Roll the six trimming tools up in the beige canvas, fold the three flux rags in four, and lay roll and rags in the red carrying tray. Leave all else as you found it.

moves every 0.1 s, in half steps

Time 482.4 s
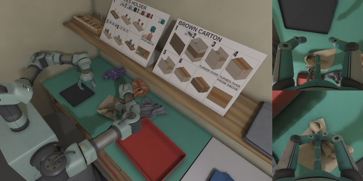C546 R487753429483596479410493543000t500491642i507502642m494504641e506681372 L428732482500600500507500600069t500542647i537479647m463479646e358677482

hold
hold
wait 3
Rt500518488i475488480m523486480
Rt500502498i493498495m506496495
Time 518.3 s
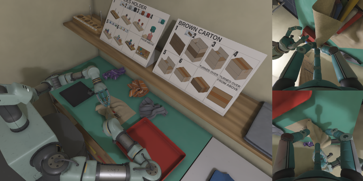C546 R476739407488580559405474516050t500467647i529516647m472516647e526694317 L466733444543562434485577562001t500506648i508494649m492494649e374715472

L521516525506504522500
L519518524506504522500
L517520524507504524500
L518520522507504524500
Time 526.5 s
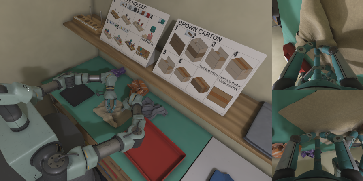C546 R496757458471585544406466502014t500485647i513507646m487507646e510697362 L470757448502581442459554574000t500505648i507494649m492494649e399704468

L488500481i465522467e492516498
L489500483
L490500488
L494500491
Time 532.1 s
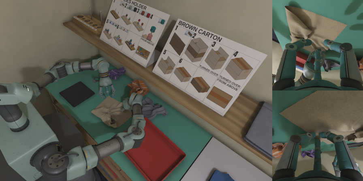C546 R496757458471585544406466502014t500485647i513507646m487507646e510697362 L465740469518593467484536592039t500528646i524486647m476486647e386692476

L494494509524512481500m499500500
L497496505517508487500
hold
Rt500497501
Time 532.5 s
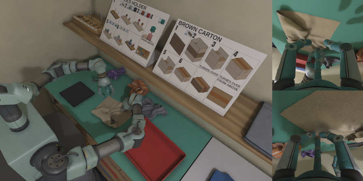C546 R496757458471585544406467502014t500485647i513507646m487507646e510697362 L464739471523594475490528596039t500528646i524486647m476486647e381692478

hold
L498498498
hold
R498498498 Lt500498499i497502499m503502499
R498492498 L503500496t500495498i493504497m508504497
R501486496t500501500i497498499m503498499 L507502495t500499500i498501500m502501500
R504478493t500505498i493496497m507496497 L513504495t500493498i491505497m509505497
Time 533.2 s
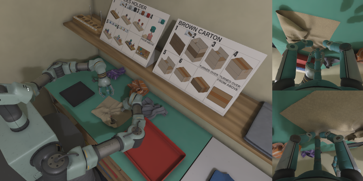C546 R496757458471585544406467502014t500484647i513507646m488507646e511697362 L465740471523594475490528596030t500525645i520489645m480489645e381693477

R508472489500498500500t500509496i490494495m510494495 L516506493500502500500t500500502i500500502m500500502
R513472484498494498500t500500501i502501501m498501501 L518508492501504496500t500498500i496502499m504502499
R521474480497486493500t500496502 L520510490502512490500t500490496i487507494m513507494
R528476473494476489500t500496502 L524512491503520484500t500499500i499500500m501500500
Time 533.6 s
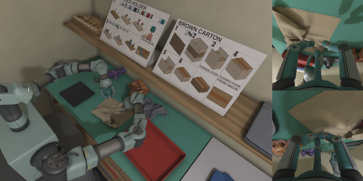C546 R498753457470586542405468499007t500487646i510505645m490505645e512694361 L468741470524594474493528596018t500520645i514492644m486492644e384694477

R535478470493468484500 L526514491505528477500t500494498i493504497m507504497
R540480465492462480500 L529516490505534475500t500503503i506497504m494497504
R538484467492464480500 L529518488503532474500t500500502i503499503m497499503
R533486468493470484500 L533518487503526478500i505497503m495497503
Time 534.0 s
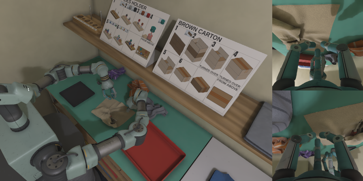C546 R504750452472590533404477482012t500486647i512507646m488507646e513689362 L473744468531591472513525596017t500519646i513492645m486492645e384697476

R528492473496480489500 L536518485503518486500t500493497i491505496m509505496
R523496480 L542518484t500498501i500500501m501500501
R518502483 L549518480501504496500t500497499i496502498m504502498
R517506487 L555520479t500492497i490506495m510506495
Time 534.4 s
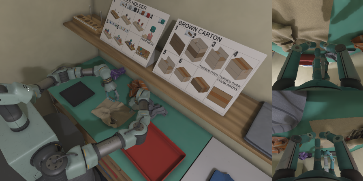C546 R509750448473592529405481474012t500486647i512507646m488507646e513687361 L479748466535589470522524595011t500515646i511493645m489493645e389700473

R515508489 L556520477t500499500i501500501m499500501
R512510490 L554520478t500498499i498502499m503502499
R508510491 L545520481t500504502i504497503m496497503
R506512493 L534518485t500498500i497501499m503501499
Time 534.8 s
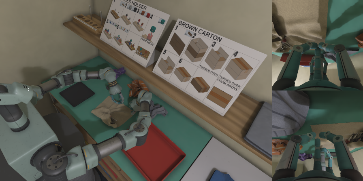C546 R511752447473592529405481475012t500486647i512507646m488507646e514688360 L488751463535589470522524595004t500512645i508496644m492496644e398702469

R501512496 L522518490t500502501i502498501m498499501
R501512496 L511516494t500501501i503498502m496498502
R498512498 L505516497
R498512498 L501516496t500501501
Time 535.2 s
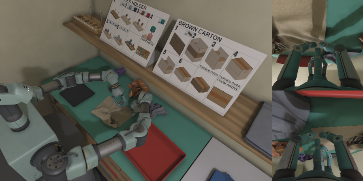C546 R512754446473592529405481474012t500486647i512507646m488507646e513689360 L492755462535589470522524595010t500514646i511494646m489494646e401703467

R498514498 L500514498
R498514498 L500514498
R498514498 L500512498
R498512498 L498510498
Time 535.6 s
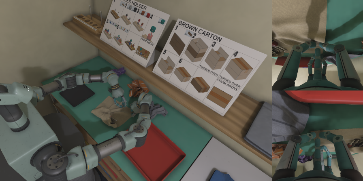C546 R512757447473592529405481475012t500486647i512507646m488507646e513691361 L492757462535589470522524595011t500514646i511493646m488493646e402704466

hold
R496504497 L496504497
R496502497
hold
Lt500501501
hold
Li501500500
R494502499 L496502497498500500500t500502501
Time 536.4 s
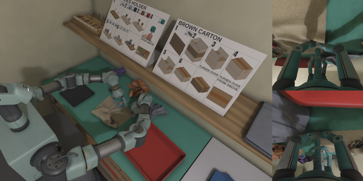C546 R512758447474592529405481475011t500487646i512507646m488507646e513691361 L492758462536589470522523595010t500513646i511493646m488493647e402705466

R489502502t500498500 L496502497495500495500
R484502507 L495502497491500492500
R480502510t500498501 L494502499488500487500
R477502514 L494502499488500487500t500503502
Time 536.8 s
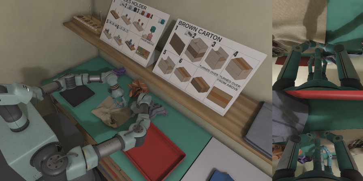C546 R511758447474592529405481475012t500486646i512506646m488507646e512691362 L492758462539586467523525594011t500513646i512493646m488493647e400706467

R475500513 L496504499487500485500
R474502515 L496502497487500485500
R475502513500500502500 L496504497487500485500
R477502514502500502500 L496504497486500487500
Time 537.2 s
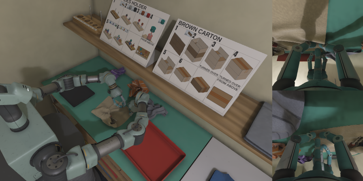C546 R508758450474592529405481475012t500486646i512507646m488507646e511691364 L492758462546580462525530592011t500513647i512493646m488493647e396710467

R477502514503500505500 L496504497488500487500t500504501
R479502512 L496504497488500487500
R482502508 L498502498492500490500
R487502503502498502500 Lt500504502
